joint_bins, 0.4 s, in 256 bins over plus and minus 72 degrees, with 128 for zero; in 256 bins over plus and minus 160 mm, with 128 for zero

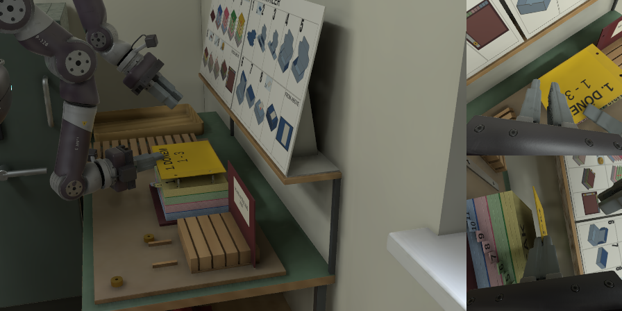R joints -20 66 57 73 -3 -106 89, 472 -26 887, 92 39 1, -1 -1 100, 1. L joints -20 26 27 110 5 -30 149, 528 31 1014, 70 -21 -68, -57 -74 -36, 15. Torso joints 784. Base. Camera 374 -1288 1391, 21 91 -37, 97 -23 -2

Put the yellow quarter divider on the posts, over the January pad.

128 129 128 127 128 128 128 0 128 128 128 128 128 128 128 42 128 128 128 128
